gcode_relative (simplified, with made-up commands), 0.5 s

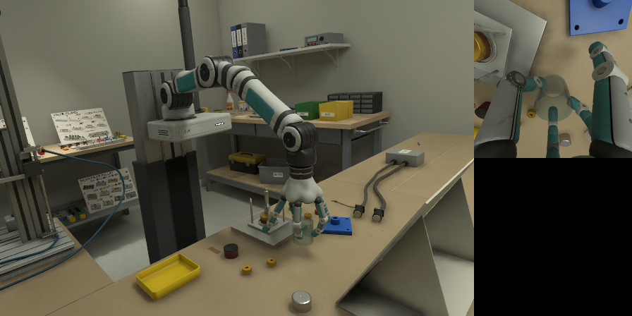R 755 -150 63, -1 0 -100, 83 -56 -1, 50, tips 0 -33 146, 90 -29 145, 20 27 146, -19 27 146, -95 -31 143. Camera 1165 -801 465, -68 70 -25, 73 68 -8

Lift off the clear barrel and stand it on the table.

G91 G1 X3.8 Y-0.1 Z-19.6 A0.0 B0.0 C0.0 S52.0
M100 (thumb) 0.0 -12.2 4.7
M100 (middle) 7.0 10.9 4.1
M100 (ring) -6.5 9.5 3.6
M100 (little) 5.6 1.6 3.7
